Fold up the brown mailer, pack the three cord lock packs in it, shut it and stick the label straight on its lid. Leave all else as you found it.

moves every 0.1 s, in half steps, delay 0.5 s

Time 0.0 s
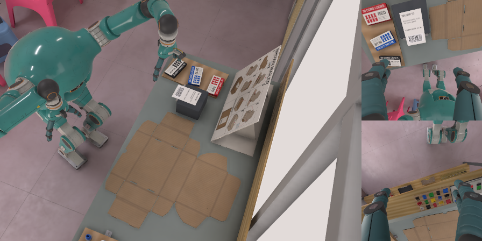C558 R403808432499600500559501580126t500425646i512574647m488574647e343779398 L503784492500600499440499420126t500575645i512426647m488426647e485761555

hold
R500496500 L500496500
R499488502e506498497 L499488502e497488501
R499478502e510492494 L497476501e495476501
R499470502e507482495 L497468501e492466502
R498460499e505474499 L497460501e491460500
R500452500e507468499 L500452500e490456497
R500446500498500499500e512466500 L500446500498500499500e488452493
R500452500e509468500 L500452500e489456496
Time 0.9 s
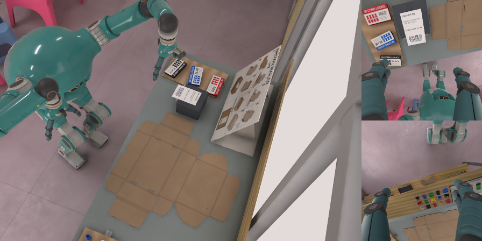C558 R403805432500600500559501581126t500425646i512574647m488574647e344778398 L502781492500600499440499420126t500575645i512426647m488426647e484759555

R500458500e506468501 L500458500e490460497
R500462500e503468502 L500462500e492462498
R500462500e503468502 L500460500e491462495
R500466500e501468503 L500464500e492464498
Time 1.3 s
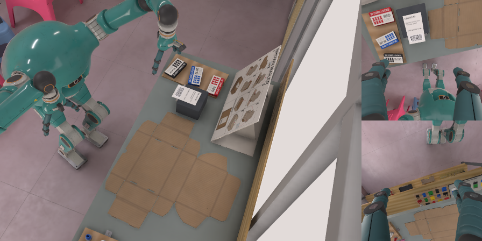C558 R402795432500600499559501580126t500425646i512574647m488574647e346771398 L502770493500600499440499420126t500575645i512426647m488426647e481749554

R500466500e499466502 L500466500e494464499
R500460500e498462503 L500462500e492460498
R500458500e498460503 L500458500e492458498
R500458500e497458505 L500456500e492458498
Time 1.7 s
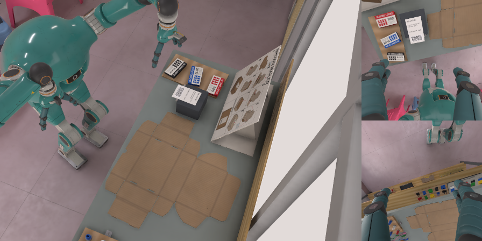C558 R402786432500600499559501580126t500425646i512574647m488574647e347764398 L502761493500600498440499420126t500575645i512426647m488426647e479741554

R500456500e495456504 L500456500e490458497
R500456500e494456506 L500456500501500498500e490456497
R500456500e495456504 L499456502e491456500
R500456500e494456506 L499456502e491456500
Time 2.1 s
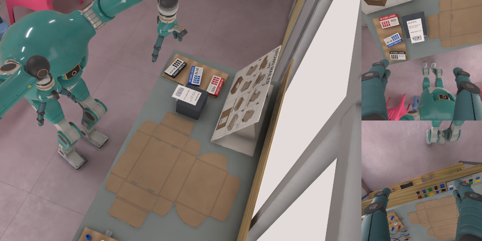C558 R402778432500600499559501580126t500425646i512574647m488574647e347756399 L502753493500600498440499420126t500575645i512426647m488426647e478732553

R499458502e494458506 L500456500e489456499
R499456502e494456506 L500456500e489456496
R500454500e494456506 L500456500e489456496
R500456500e494456506 L500458500e489456496
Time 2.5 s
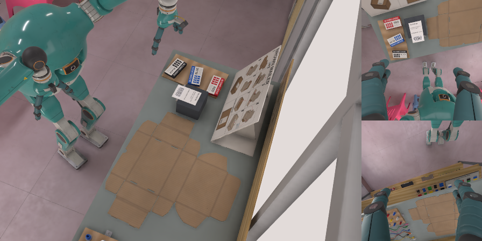C558 R402768432500600499559501580126t500425646i512574647m488574647e346746400 L502743493501600499440499420126t500575645i512426647m488426647e476722552

R500462500e494460506 L501462498e488458498
R501472498e489460507 L504472498e488460498
R502482497e491470508 L504484498e490470497
R504492498502500501500e498486503 L504496498501500503500e494490494
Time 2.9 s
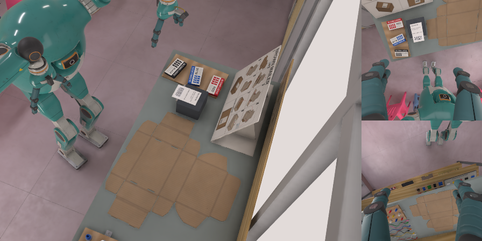C558 R402758432500600499559501580126t500425646i512574647m488574647e345736401 L502733493501600499440499420126t500575645i512426647m488426647e473713551

R504502498 L505508499
hold
R499498502
hold
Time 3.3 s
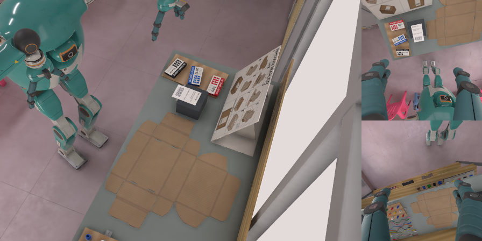C558 R402751432500600499559501580126t500425646i512574647m488574647e343728403 L502726492501600498440499420126t500575645i512426647m488426647e470704551

L497494501
B500499501
B502496503
B505492506
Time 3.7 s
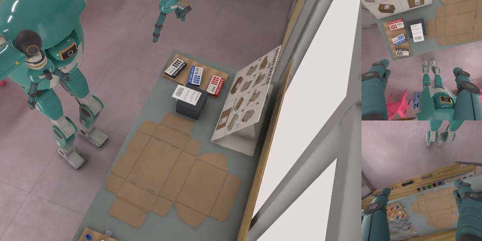C558 R403752432499600500559500580126t500425646i512574647m488574647e344728403 L503728492499600499440499420126t500575645i512426647m488426647e471705550

B509486509
B512481513
B515477516
B517473519
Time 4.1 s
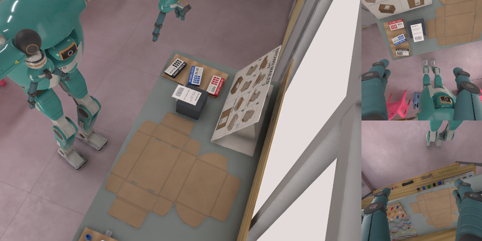C558 R403752432500600500559500581126t500425646i512574647m488574647e344728402 L503728492500600499440499420126t500575645i512426647m488426647e470705549

B519470521
B520468523
B522466525
B523464526
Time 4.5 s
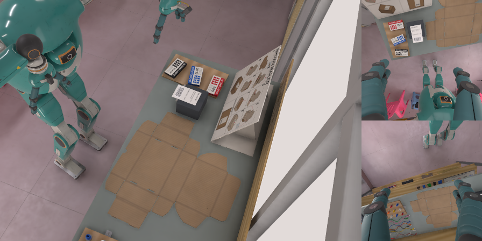C558 R406752424500600500556500583126t500425646i512574647m488574647e348728393 L504727488500600499443499418126t500575645i512426647m488426647e469705544

B523463526
B523464526
B522465525
B521467524
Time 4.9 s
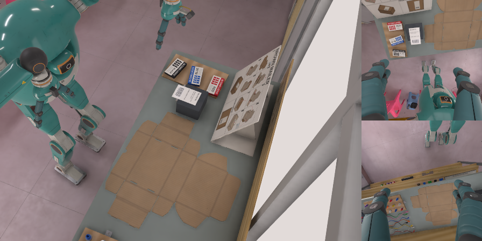C558 R413752411500600500550500586126t500425646i512574647m488574647e357728375 L505727482500600499449499414126t500575645i512426647m488426647e467705535

B520468523
B518471521
B516475518
B513479514
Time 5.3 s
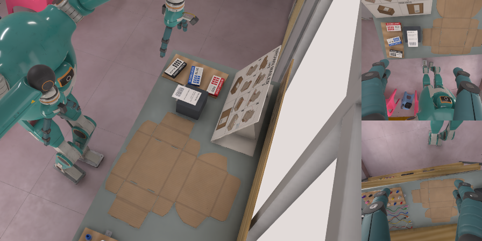C558 R421752396500600500543500590126t500425646i512574647m488574647e368728357 L508727474500600499456499410126t500575645i512426647m488426647e466705524

B510484511
B507489509
B504493505
hold
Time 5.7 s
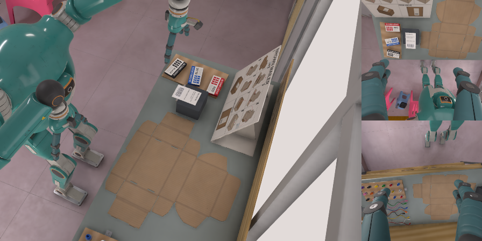C558 R429752384500600500537500593126t500425646i512574647m488574647e378728342 L510727468500600499462499408126t500575645i512426647m488426647e465705516

hold
hold
R500500500
hold
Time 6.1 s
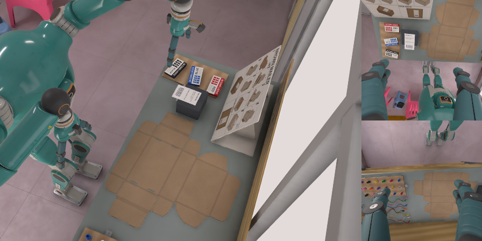C558 R432752380500600500535500594126t500425646i512574647m488574647e383728336 L512727466500600499464499407126t500575645i512426647m488426647e465705512

hold
hold
hold
hold
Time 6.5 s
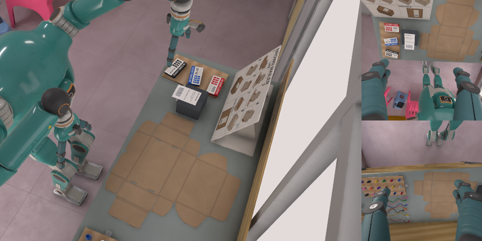C558 R432752380500600500535500594126t500425646i512574647m488574647e383728336 L511727466500600499464499407126t500575645i512426647m488426647e465705512

hold
hold
L500500500
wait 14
R505506499500508500500e491494500 Lt500493500i500507500m500507500
R515514495503520499500e484488500 L500502500t500488500i500512500m500512500
R529528489505542496500e482490499 L502510497t500489500i500511500m500511500
R542544483506562494500e488498498 L504522493498500499500t500491500i500511500m500511500
R554558478508578493500e495514493 L512550486495502497500t500493500i500511500m500511500
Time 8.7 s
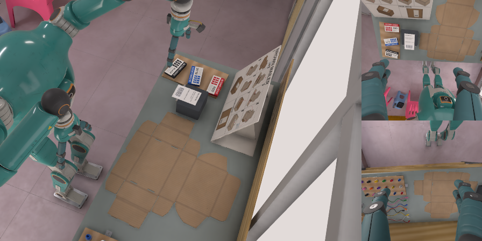C558 R432752380500600500535500594126t500425646i512574647m488574647e383728336 L511727466500600499464499407126t500575645i512426647m488426647e465705512

R560562475511588493500e499518493 L518576480493502496500t500494500i500511500m500511500
R562564476509592492500 L522596473491502495500t500494500i500511500m500511500
R562564476509592492500 L524606470490504494500t500494499i500511497m500511497
R561562477509590492500 L524606470488504493500t500493499i500511493m500511493
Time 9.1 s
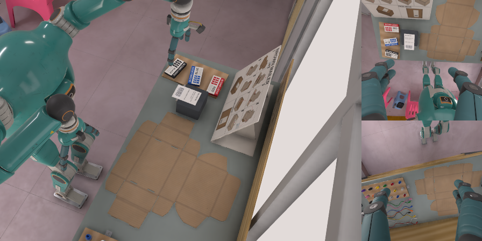C558 R438758378502600502561497579126t500425646i512574647m488574647e380726336 L512730465500600499464499407106t500562646i512439647m488439647e466705513

R561564477511590493500 L524610470488504493500t500492499i500513487m500513487
R564564481513590494500 L524608470491504492500t500491498i500511487m500511487e520540514
R564566484515590495500 L524608470491504492500t500491494i500504493m500504493e519538506
R567568488519592495500 L524608470490502494500t500491491i500503496m500503496
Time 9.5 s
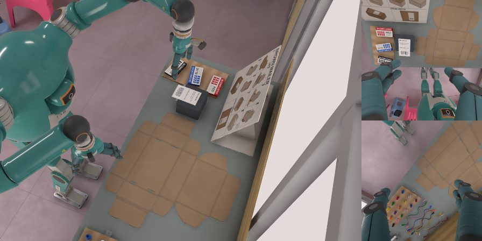C558 R451772373510599505597489523126t500425646i512574647m488574647e381730335 L517749459504600493462495408084t500554646i512453646m488453646e471713520

R567570492525590493500 L524608470490502494500t500489488
R570566494527588493500 L525604468489504491500t500490494
R568570493526588494500e535530511 L522610469488504493500t500490500i500507497m500507497
R567570495526590494500e536526514 L524610470490504494500t500503502i500500499m500500499
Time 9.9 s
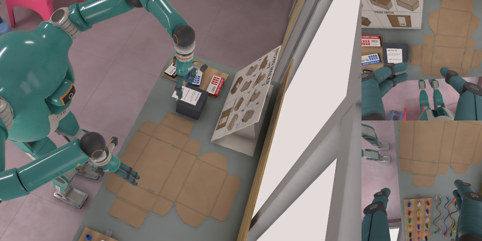C558 R465786369518598505589486457126t500425646i512574647m488574647e387736335 L522773452509598485459490409059t500544643i512468633m488468633e476722523

R567568495526588494500 L524608470491504492500t500501496i500499500m500499500
R562576496525584496500 L522616473491502495500t500498496i500502499m500502499
R560566495522578494500 L522598473490502494500t500499496i500498501m500498501
R546566496516558496500 L515588481492502493500
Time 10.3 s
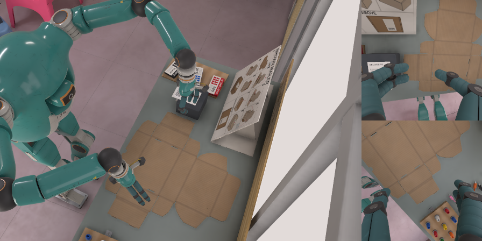C558 R480801367526596509542497409126t500425646i512574647m488574647e395743336 L528796445513596477456485411044t500531634i512470631m488470631e480734521

R531566499511536497500 L510580487
R517558498506518497500 L507564492t500501499i500499500m500499500
R506550497 L504552498498500499500
R501534498 L503534499
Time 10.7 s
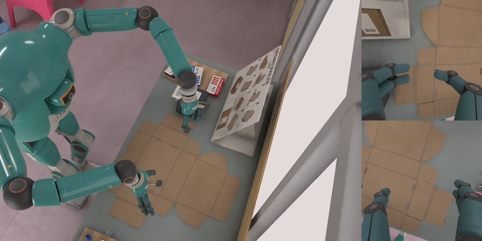C558 R495816366534594507481514403126t500425646i512574647m488574647e404751340 L533819439517594470454481413042t500530631i512472630m488472630e483747516

R502518501 L502518501
R500508500 L500506500
L500502500
hold
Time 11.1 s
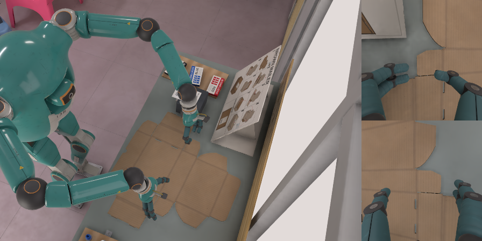C558 R499829366536593507464520409126t500425646i512574647m488574647e408759342 L535834437519593469453480414046t500532630i512469631m488469631e483756513

hold
L500500500
R501504503 L500504500
R501508503 L500508500
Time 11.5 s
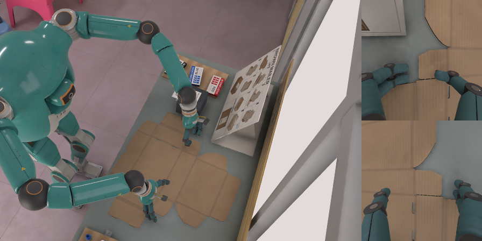C558 R499832366536593507465520409126t500425646i512574647m488574647e408760342 L535836437519593468453480414046t500532629i512469631m488469631e483758513

R498512503 L503510499
R498510503 L503508499
R499508502 L500508500
R499506502
R496506502 L495506501
R491506504 L491506504m500498502
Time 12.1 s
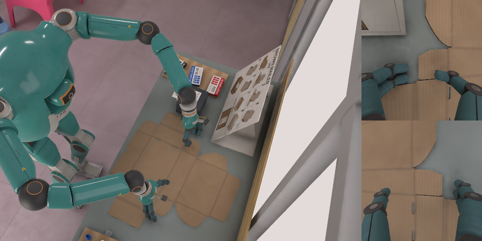C558 R499833366536593506465520409126t500425646i512574647m488574647e408761342 L535838437519593468453480414046t500532629i512469631m488469630e483759512

R484506507 L481506510
R478504510502498501500 L471506515500498500500m500497502
R474504513502496501500 L461504519499494502500m500497503
R471504514502494501500m500498501 L455504523499494502500m500496503
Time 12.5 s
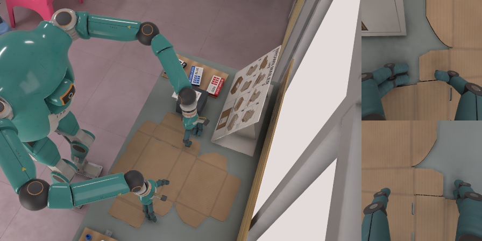C558 R499834367537593506465520409126t500425646i512574647m488574646e408761343 L536838437519593468453480414045t500532629i512469631m488470629e483759512

R471504515502494501500 L452506528499494502500
R471504515502494501500m500497501 L453506526499492502500
R476504514503496499500 L460506521m500496502
R483504509503498499500m500497501 L471506515501496503500
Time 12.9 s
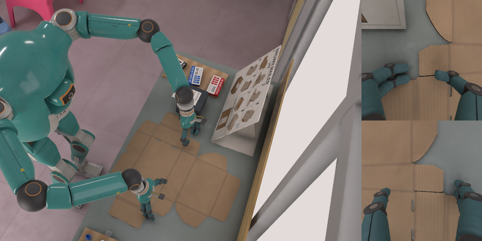C558 R496834369536593506466519408126t500425646i512574647m488575646e406761341 L531838439520593469454481414045t500532629i512469631m488470630e484756517

R490504506 L483506509
R496504502502500501500 Lm500496502
hold
Rm500497502 L498506503500498500500
